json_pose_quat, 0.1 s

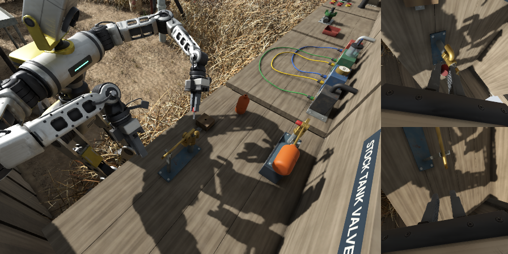R 453 -202 195, 50 -20 -84, 78 -32 54, 24. L 549 88 169, 19 -67 -72, 72 -40 57, 16. Base. Camera 676 -486 731, -15 63 -76, 95 32 8
{"right": {"position": [0.453, -0.202, 0.195], "rotation": [0.233, 0.796, 0.535, 0.159], "gripper": 0.024}, "left": {"position": [0.549, 0.088, 0.169], "rotation": [0.371, 0.833, 0.405, -0.066], "gripper": 0.016}, "base": [0.000, 0.000, 0.000]}

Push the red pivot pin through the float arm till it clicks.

{"left": {"position": [0.543, 0.077, 0.177], "rotation": [0.418, 0.787, 0.447, -0.078], "gripper": 0.000}}
